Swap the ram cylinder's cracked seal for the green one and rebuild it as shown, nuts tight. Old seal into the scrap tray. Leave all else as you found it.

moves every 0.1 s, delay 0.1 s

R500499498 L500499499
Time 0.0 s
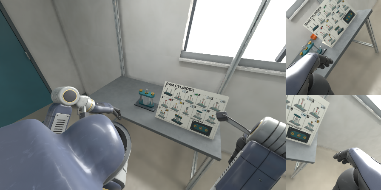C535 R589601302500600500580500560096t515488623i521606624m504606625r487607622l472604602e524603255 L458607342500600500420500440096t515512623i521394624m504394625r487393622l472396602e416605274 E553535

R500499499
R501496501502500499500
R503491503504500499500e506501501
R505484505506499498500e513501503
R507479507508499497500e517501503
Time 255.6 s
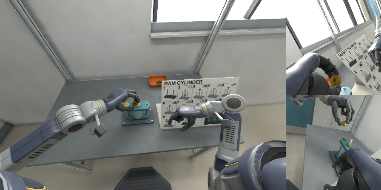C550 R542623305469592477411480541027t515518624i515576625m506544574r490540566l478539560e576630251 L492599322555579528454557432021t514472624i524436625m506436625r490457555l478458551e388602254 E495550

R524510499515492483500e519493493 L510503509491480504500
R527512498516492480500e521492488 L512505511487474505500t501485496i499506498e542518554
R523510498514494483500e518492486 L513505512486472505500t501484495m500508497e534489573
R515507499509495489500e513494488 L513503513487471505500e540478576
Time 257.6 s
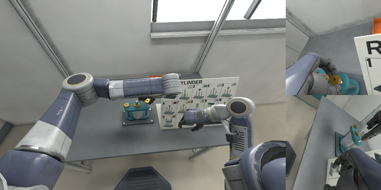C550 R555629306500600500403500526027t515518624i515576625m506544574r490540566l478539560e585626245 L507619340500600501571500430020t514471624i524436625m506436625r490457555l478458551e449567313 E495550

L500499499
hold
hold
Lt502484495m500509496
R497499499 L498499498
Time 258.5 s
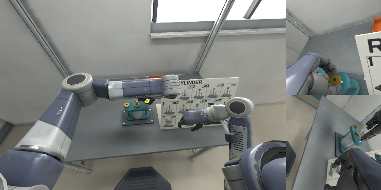C550 R554629306500600500403500526027t515518624i515576625m506544574r490540566l478539560e584626245 L506619340500600501571500430020t515471624i524436625m507436625r490457555l478458551e449568313 E495550

L499504499e499499500
L498508499499500500500e500496501
L498509499e501495501
L499508499e499499500
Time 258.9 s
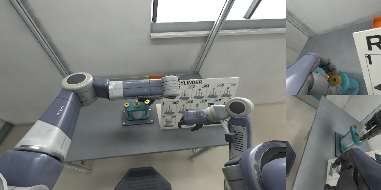C550 R554628306500600500403500526027t515518624i515576625m506544574r490540566l478539560e585626245 L506620340500600500571500429020t515471624i524436625m507436625r490457555l478458551e449566314 E495550

L499505499e500499500
hold
hold
L499500499
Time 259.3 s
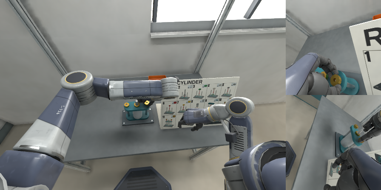C550 R554628306500600500403500526027t515518624i515576625m506544574r490540566l478539560e585626245 L506623340500600500571500430020t516471624i524436625m507436625r490457555l478458551e448566314 E495550

L499500499500504500500
L499500499500522500500e483483501
L499500499500541499500e466476500
L499500499500550499500e454489496
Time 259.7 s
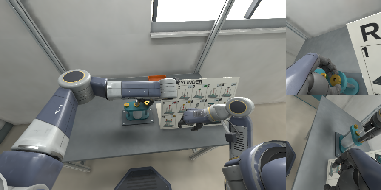C550 R554629306500600500403500526027t515518624i515576625m506544574r490540566l478539560e584626245 L506623340500600500560500420020t516471624i524436625m507436625r490457555l478458551e445563314 E495550

Re501499500 L499500499500551500500
L499500499500551500500t499485496m499508497
L499500499500551500500
L499500499500547499500e460498484
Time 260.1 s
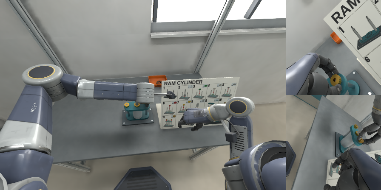C550 R554629306500600500403500526027t515518624i515576625m506544574r490540566l478539560e585626245 L506623340499600499478499402020t516471624i524436625m506436625r490457555l478458551e420558309 E495550

L499500499500543499500
L499500499500540499500
L499500499500536499500
L499500499500534499500
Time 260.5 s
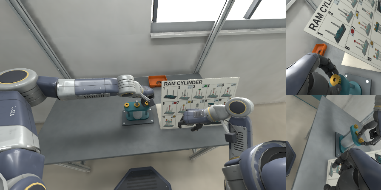C550 R554629306500600500403500526027t515518624i515576625m506544574r490540566l478539560e585626244 L506623340499600500424499435020t516471624i524436625m506436625r490457555l478458551e410558305 E495550

L499500499500533500500
L500499500500534500500e503528500
L500499500500536500500e511542501
L499499500500540500500e522544504
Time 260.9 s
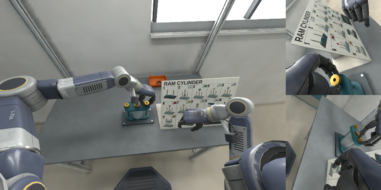C550 R555629306500600500403500526027t515518624i515576625m506544574r490540566l478539560e585626245 L506623340499600500403499474020t516471624i524436625m506436625r490457555l478458551e410565304 E495550

L499500499500546500500
L500500499500550500500
L500500499500552500500
L500500499500543500500t499492498i499504499m500504499e544489514
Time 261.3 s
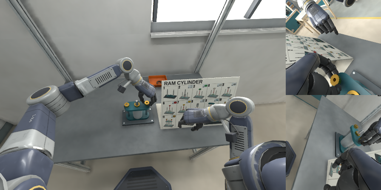C550 R555628306500600500403500526027t515518624i515576625m506544574r490540566l478539560e585626245 L506622340500600500408500540020t516471624i524436625m506436625r490457555l478458551e423576308 E495550

L500499499500526500500t500499500i500499500m500500501
L499499499500512501500t500501500i500498500m500498500
Lt500502500i500497500m500497500
Lt500503500i500497500m500496499
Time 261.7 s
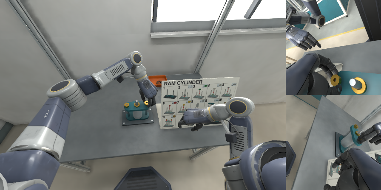C550 R554628306500600500403500526027t515518624i515576625m506544574r490540566l478539560e585626245 L506622340500600500435500576024t516473624i524434625m506434626r490457555l478458551e436573312 E495550

L499500499501500500500t499505500i500496500m500495500r500501502l500501501
Lt499504500r500504504l501503503
Lr500501505l500501504
Lr500501503l500500505
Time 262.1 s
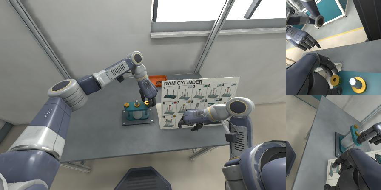C550 R554628306500600500403500526027t515518624i515576625m506544574r490540566l478539560e585626245 L506623340500600500435500576032t515477624i524430625m506430625r490459557l478459552e436573312 E495550

L499499498500496500500i500499501r500499505l501501505
L499499499500478500500
L499499499500458500500l501501503e458508488
L498499499500448500500r500500502
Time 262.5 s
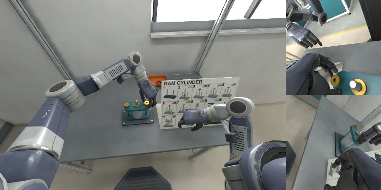C550 R554628306500600500403500526027t515518624i515576625m506544574r490540566l478539560e585626245 L506623340500600500425499566034t515478624i524429626m506429625r490459563l479461558e431575311 E495550

L498499498500448499500
L499499498501452499500r500501501e465496485
L500499498501457499500r500501501
L501499498500459499500e486492494
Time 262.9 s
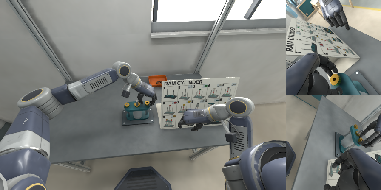C550 R555628306500600500403500526027t515518624i515576625m506544574r490540566l478539560e585626245 L506623340499600500400499496034t515478624i524429626m506429625r490459565l479461560e414575304 E495550

L501499498500459499500e497511495
L500499499500459500500e507531495
L500499499500456500500e519541496
L500500499500452500500
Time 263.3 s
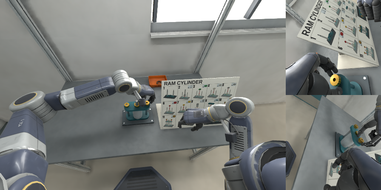C550 R555628306500600500403500526027t515518624i515576625m506544574r490540566l478539560e585626245 L506623340500600500421500439034t515478624i524429626m506429625r490460566l479461560e411580301 E495550

L500500499500449500500
L500500499500447501500t500498500i500503500m500502500e543503516
L500500499500446501500t500496499i500504499m500502499e549496518
L500500500500446501500t500499500i500502500m500501500
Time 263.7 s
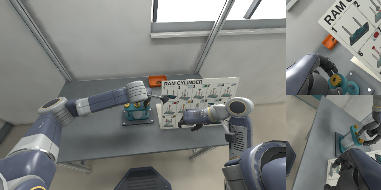C550 R555629306500600500403500526027t515518624i515576625m506544574r490540566l478539560e585626245 L506623340501600500484500401033t515477624i524429626m506430625r490460566l479461560e425588305 E495550

L499499499500449501500t500496500i500506500m501505500e552500508
L499501497499453501500i500505500e544486509
L499500498499462501500t500496500i500506500m500505500e531468512
L499499498499480501500t500496500i500501500m499500500e515472509
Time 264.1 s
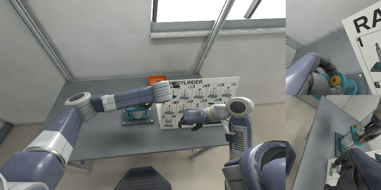C550 R554628306500600500403500526027t515518624i515576625m506544574r490540566l478539560e585626245 L506623340501600500557500418024t515473624i524435626m507434625r490460566l479461560e445585309 E495550

Lt500499499i499502499m500502499
L498499498500499500500t501491498i499506498m500506498r500500498l500500498
L499499499500508500500t501483495i498510497m500509497r500500497e493492502
L499499499500528500500t502480494i498511496m499510496r500500497l501500497e475484503
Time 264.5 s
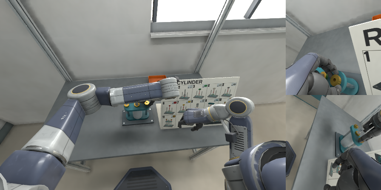C550 R554628306500600500403500526027t515518624i515576625m506544574r490540566l478539560e585626245 L506622340500600500571500429022t515472624i524436626m506435625r490460566l479461559e449578311 E495550

L499499498500545500500r500500497
L498500498500551500500r500500497l501499497
L498499498500551500500t501481494i498511497r500500497
L499499499500552500500r500500497l500500498
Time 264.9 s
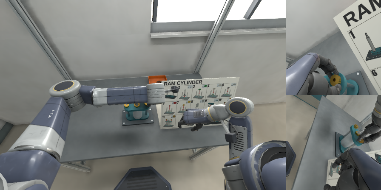C550 R554629306500600500403500526027t515518624i515576625m506544574r490540566l478539560e585626245 L506623340500600500511500401019t516471624i524436625m505436625r490460561l479460555e428573310 E495550

L499499499500551500500t500481494r500499497l500500498e455495485
L498499499500547499500
L498500499500544499500
L499499499500541499500t499482494i499512496r499499498l500499498
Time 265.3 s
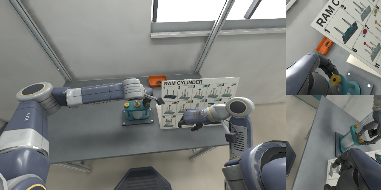C550 R555628306500600500403500526027t515518624i515576625m506544574r490540566l478539560e585626245 L506623340499600500441499419019t516470624i524436626m505436625r491459558l479460553e412572304 E495550

L499499499500539499500
L499499500500538499500
L499499500500539500500r500498499l500499499
L499499500500540500500e513509505
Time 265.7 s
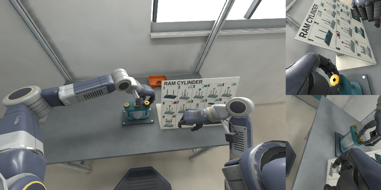C550 R555628306500600500403500526027t515518624i515576625m506544574r490540566l478539560e585626245 L506623340500600500409500459019t515470624i525437625m505436625r490459556l478459551e409573302 E495550

L499499500499543500500
L499500500499548500500
L499500500500551500500e541499517
L499499500500551500500m500508497
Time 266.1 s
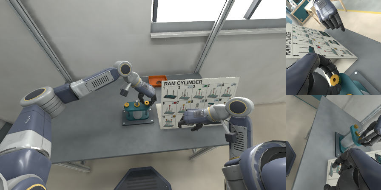C550 R554629306500600500403500526027t515518624i515576625m506544574r490540566l478539560e585626245 L506623340499600501403499524019t515470624i525437625m505436625r490457556l478458551e419576306 E495550

L500499500499541500500t500491498i499505499m500504499
L500499499499524500500t500501500i500499500m500501500
L499499499500511500500t500502500i500499500m500498500
Lt499502500i500498500m500497500
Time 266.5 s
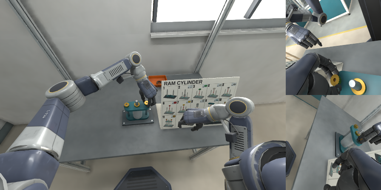C550 R554628306500600500403500526027t515518624i515576625m506544574r490540566l478539560e585626245 L506623340501600500434500575022t516472624i525435626m505435625r490457556l478458551e435574311 E495550

Lt499503500i500497500m500496500
Lt499505500i500494500m500495500r500502502l500501502
Li499495500r500501504l500501503
L500499498500497500500m501498500r500503504l501502506
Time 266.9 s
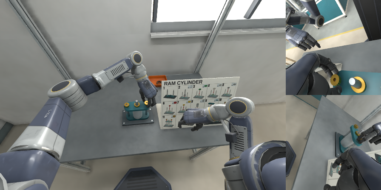C550 R554628306500600500403500526027t515518624i515576625m506544574r490540566l478539560e585626245 L506623340500600500435500576029t515475624i525432626m505431625r490457556l478459551e436573312 E495550

L500500498500478500500r500501506l500500504e477502495
L499500499500457500500r500500504l500500502
L497499499500448500500r500500504l500500502
L498499498500448499500e457502483
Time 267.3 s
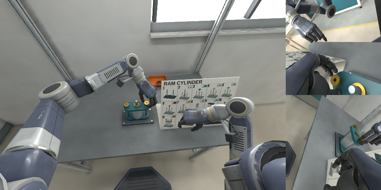C550 R554629306500600500403500526027t515518624i515576625m506544574r490540566l478539560e584626244 L506623340499600501414499551034t515478624i524428626m506429625r490459563l478460556e426575309 E495550

L500499498500453499500r500500502
L500498498500458499500l501500501
L500499498500460499500r500500501
L500500498500462500500l500500501e493496497
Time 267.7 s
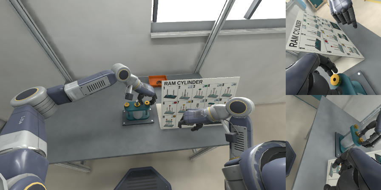C550 R555628306500600500403500526027t515518624i515576625m506544574r490540566l478539560e585626245 L506623340499600500403499474034t515478624i524428626m506429625r490459565l479460558e410572303 E495550

L500500498500462500500l500501501e502517497
L501499499500459500500e513537497
L500499500500454500500e524533502
L500500500500450500500
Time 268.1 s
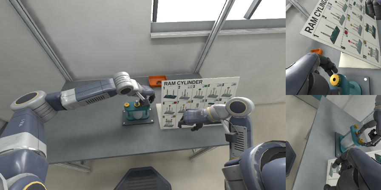C550 R555628306500600500403500526027t515518624i515576625m506544574r490540566l478539560e585626245 L506623340500600500429499430034t515478624i524428626m506429625r490460566l478461559e412580302 E495550

L500499499501448500500
L500499499500446501500t500499500i500502500m500501500e548503516
L500500499500446501500t501492499i499505499m500504499r500500499l500500499
L500500499500448501500t500494500i500506500m500507500r499500500l501500500e553502509
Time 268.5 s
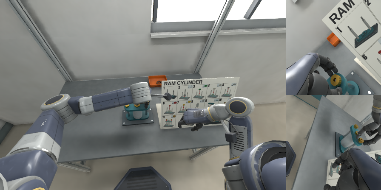C550 R554628306500600500403500526027t515518624i515576625m506544574r490540566l478539560e585626245 L506622340501600500509500400033t515477624i524430626m506429625r490460566l478461559e434586308 E495550

L499501498499452501500t500492500i500505500m500505500r500500501e548497506
L499500498499458501500t500503500i500504500m500504500r500500501l500500501e537475510
L499499498500474501500t501500500i500501500m500501500e521473509
L499499499500491501500t501493498i499504499m500505498r500500498l500500499
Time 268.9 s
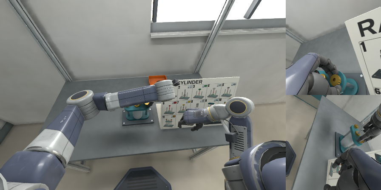C550 R554629306500600500403500526027t515518624i515576625m506544574r490540566l478539560e585626245 L506623340501600500565499424023t515472624i524435626m507434626r490460566l479461560e447582310 E495550

Lt501484496i499508498m499508497r500500497l501500497
L499499498500504500500t501483495i499509497m499509496r500500497e497494502
L499499499500522500500t501483495i499509497m499509497r500500497l501499497e480484504
L498499499500541500500t501483495i498510497m500509497r500500497e461482502
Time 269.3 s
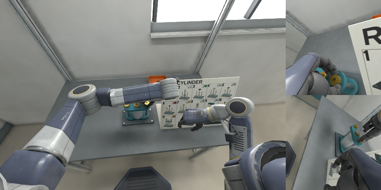C550 R554629306500600500403500526027t515518624i515576625m506544574r490540566l478539560e585626245 L507623340500600500569500428020t515471624i524436625m506435625r490460564l479461557e448578311 E495550

L498499498500550500500t501482495r500500497l501500498
L498499498500551500500t501480494m500509496r500500497l500500498
L498499499500551500500i499510497l500500498
L498499499500551500500t500481494i499511497m500510496r500499497l500500498
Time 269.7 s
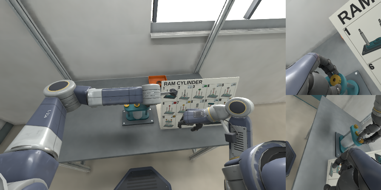C550 R554629306500600500403500526027t515518624i515576625m506544574r490540566l478539560e584626245 L506623340500600500507500400020t516470624i523436625m506436625r490460560l479461554e430573311 E495550

L498499499500548500500l500499498e459498484
L499499499500545499500
L499500499499542499500r500499499
L499499499500540499500e487498493
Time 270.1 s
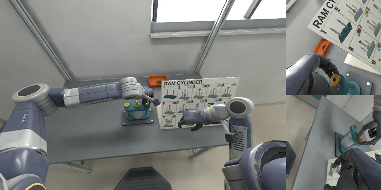C550 R555629306500600500403500526027t515518624i515576625m506544574r490540566l478539560e585626245 L506623340499600500439499421019t516470624i524436625m506436625r490459557l479460552e413572304 E495550

L499499500500539499500r499499499l500499499
L499499500500539499500
L499499500500539500500
L499500500500541500500r500499499
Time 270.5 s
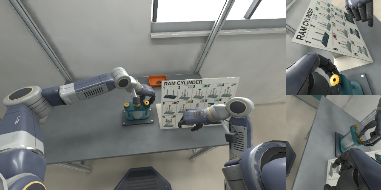C550 R554629306500600500403500526027t515518624i515576625m506544574r490540566l478539560e585626245 L506623340499600500405500469019t515470624i524436625m506436625r490458557l478459551e410573303 E495550

L499500500499546500500e530507513
L499499500499550500500
L499499500500552500500e547494518
L500499499500546500500t500489497i498507498m500506498
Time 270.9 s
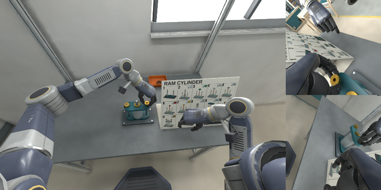C550 R554629306500600500403500526027t515518624i515576625m506544574r490540566l478539560e585626245 L506623340500600500407499536019t516470624i524436625m506436625r490457556l478458551e422576308 E495550

L500499499500529500500t500498500i500501500m500501500
L499499499500514500500t500501500i500499500m500499500
Lt499502500i500497500m500497500
Lt499503500i500497500m500496500
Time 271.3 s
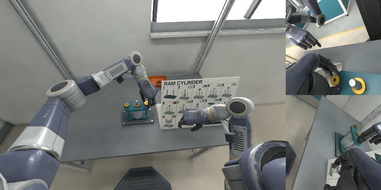C550 R554629306500600500403500526027t515518624i515576625m506544574r490540566l478539560e585626245 L506623340501600501434500575022t516472624i525435626m506435626r490457556l478458551e435574311 E495550

Lt499505500i500494500m500495500r500501502l500501501
L500500499500501500500r500503503
Lr500502506l501502505
Li499499500l501501504
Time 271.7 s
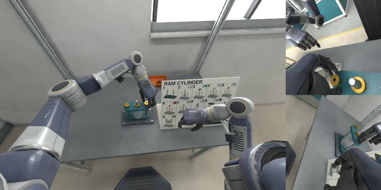C550 R554629306500600500403500526027t515518624i515576625m506544574r490540566l478539560e585626245 L506623340500600501435500576032t515476624i524429626m506429625r490459558l478459552e436574312 E495550

L499499498500491500500r500500503e490498499
L498500498500471500500r500500502l500500502
L498500499500454500500r500500502
L498499499500448500500r500500502l500500502e454506483
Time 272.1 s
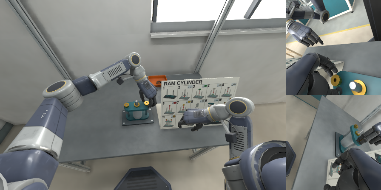C550 R554629306500600500403500526027t515518624i515576625m506544574r490540566l478539560e584626244 L506623340500600501421499562034t515477624i524428626m506429625r490460563l479460556e429574310 E495550

L499498498500449499500r500500502
L500498498500454499500r500500502l500500502
L500499498500459499500e479487492
L500499498500461499500e487485496
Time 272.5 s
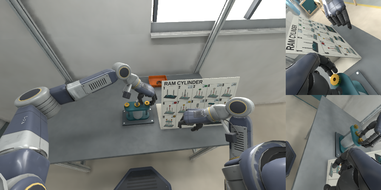C550 R555628306500600500403500526027t515518624i515576625m506544574r490540566l478539560e585626245 L506623340499600500400499492034t515477624i523428626m506429625r490460565l478461558e413575304 E495550

L500499498500462499500l501500501e495504496
L500500498500462500500e507527497
L500500499500458500500e518539498
L500499500500452500500
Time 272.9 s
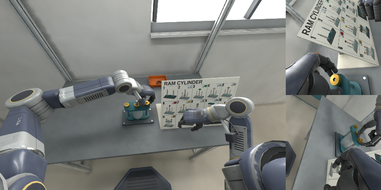C550 R555628306500600500403500526027t515518624i515576625m506544574r490540566l478539560e585626245 L506623340500600500426499432034t515477624i523428626m506429625r490460566l479461560e412581302 E495550

L500499500500448500500
L501500499500447501500t500498500i500503500m500502500
L501500499500447501500t500496499i500503499m500502499
L500500499500447501500t500499500i500502500m500501500e554503512
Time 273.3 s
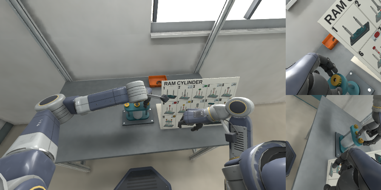C550 R555629306500600500403500526027t515518624i515576625m506544574r490540566l478539560e585626245 L506623340501600499485500401033t515477624i523429626m506429625r490460566l479461560e424585305 E495550

L499500499500450501500t500496500i500505500m500505500
L499500498499454501500e545492507
L499501497499462501500t500496500i500506500m500505500e532471511
L499499498500479501500t500496500i500501500m501500500
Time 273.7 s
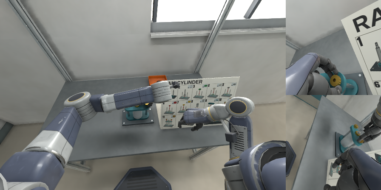C550 R554628306500600500403500526027t515518624i515576625m506544574r490540566l478539560e585626245 L506623340501600500556499417025t515473624i524434626m506433625r490460566l479461560e445585309 E495550

L498499499500493501500t500499500i500502499m500501499
Lt501492498i499505498m500505498r500500499l500500499
L499499499500506500500t502484495i499509497m499509497r500500497l500500497e494489503
L499499499500526500500t502483495i499509498e476482504
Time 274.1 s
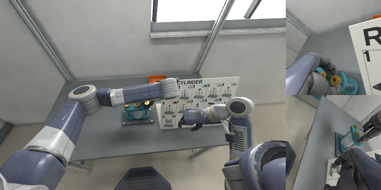C550 R554628306500600500403500526027t515518624i515576625m506544574r490540566l478539560e585626245 L506623340500600500570500429021t515471624i524436625m506435625r490460565l479461559e448577312 E495550

L499499499500544500500t501486496i499508498m500506498r500500497l501500497e458484501
L498499498500551500500t501485496m500506498r500500497
L498499498500552500500t501483494i498509497m500507497r500500497l501499498
L499499499500552500500t501480494i498510497m500508497r500500497l500500498
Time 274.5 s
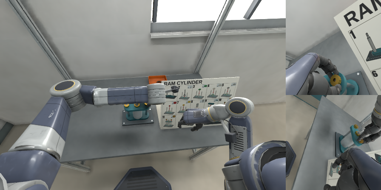C550 R554629306500600500403500526027t515518624i515576625m506544574r490540566l478539560e584626245 L506623340500600500523500403020t516471624i524436625m506436625r490460562l479461556e434573311 E495550

L499499499500550500500i498511497r500500497l500500498
L499499499500547499500t500481494l500500498e462495485
L499499499499544499500r500499498l500499498
L499500499499541500500
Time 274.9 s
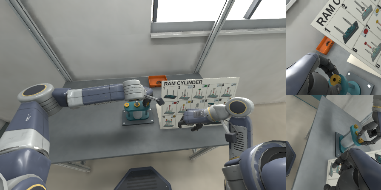C550 R555629306500600500403500526027t515518624i515576625m506544574r490540566l478539560e585626245 L506623340499600500443500418019t516470624i524436626m506436625r490460558l479460553e412571304 E495550

L499499499500539499500
L499499500500539499500m500509496r500499499l500499499
L499499500500539499500
L499499500500539500500
